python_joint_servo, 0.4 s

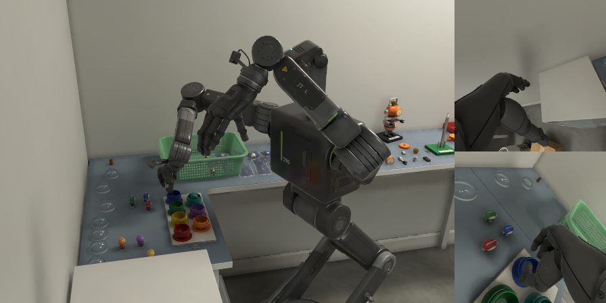R joints 105 68 -122 122 -118 100 -33, 361 -407 62, 0 1 -100, -2 -100 -1, 12, tips 18 28 107, 17 66 107, 6 44 74, -10 40 66, -21 39 60. L joints 129 36 -73 81 86 -106 44, 484 198 517, 0 0 -100, -100 0 0, 96, tips 15 12 123, 21 -106 124, 4 -106 125, -13 -107 122, -28 -104 102. Torso joints 271. Base. Camera 1013 1034 952, -49 -76 -42, -84 54 0
right.servo_j([1.833, 1.186, -2.134, 2.127, -2.064, 1.748, -0.573])
right.gripper.move(0.012)
right.move_thumb(0.018, 0.028, 0.107)
right.move_index(0.017, 0.066, 0.107)
right.move_middle(0.006, 0.044, 0.074)
right.move_ring(-0.010, 0.040, 0.066)
right.move_little(-0.021, 0.039, 0.060)
left.servo_j([2.248, 0.635, -1.275, 1.413, 1.505, -1.843, 0.769])
left.gripper.move(0.096)
left.move_thumb(0.015, 0.012, 0.123)
left.move_index(0.021, -0.106, 0.124)
left.move_middle(0.004, -0.106, 0.125)
left.move_ring(-0.013, -0.107, 0.122)
left.move_little(-0.028, -0.104, 0.102)
torso.move(0.271)
base.move(0.000, 0.000, 0.000)

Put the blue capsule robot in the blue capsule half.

right.servo_j([1.867, 1.277, -2.185, 2.125, -2.259, 1.581, -0.913])
right.move_ring(-0.010, 0.040, 0.065)
right.move_little(-0.021, 0.039, 0.059)
left.servo_j([2.243, 0.637, -1.276, 1.418, 1.504, -1.839, 0.771])
torso.move(0.273)
